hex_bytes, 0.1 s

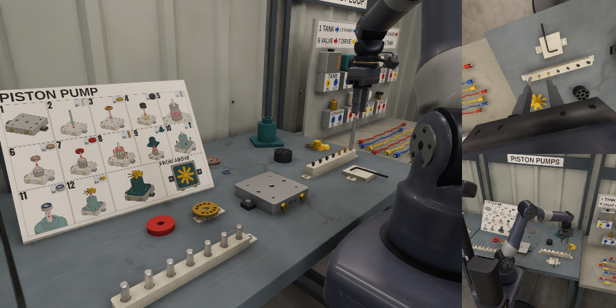R 388 172 884, 0 100 0, -75 0 -66, 32. Base. Camera 352, 0 34 94, 100 -1 0

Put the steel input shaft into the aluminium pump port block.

7D776081B800800800B51800800800
